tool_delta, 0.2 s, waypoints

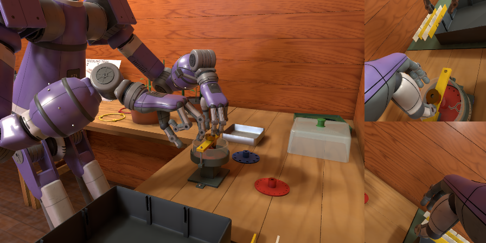R 13 223 584, 45 88 -14, 84 -47 -27, 39, tips 15 20 124, 24 74 125, 6 74 126, -10 40 66. L 87 273 796, 0 100 0, -35 0 94, 43, tips 15 -18 124, 24 -76 125, 6 -76 125, -10 -40 67. Base. Camera 434, 0 30 95, 100 1 0

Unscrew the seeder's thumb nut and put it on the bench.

R500500500500500500501t500500500i500500500m500500500r500500500 L502501515500500518491t501490499i500505500m500504500r500500498 B500500500
